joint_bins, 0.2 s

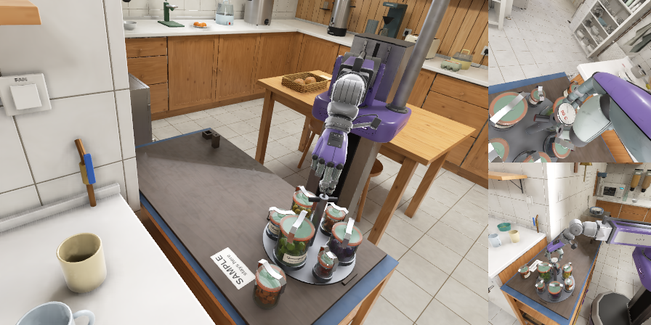R joints -16 96 43 3 -59 -5, 649 201 237, 0 0 -100, 94 35 0, 33, tips 15 21 122, 24 69 124, 6 69 123, -8 28 64, -17 31 56. Torso joints 702. Base. Camera 1294 390 674, -69 -48 -54, -63 77 11

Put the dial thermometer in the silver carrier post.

128 121 127 128 135 128 50 128 128 128 128 128 128 128 128 128 128 128 128 128 128 128 128 128 128 128
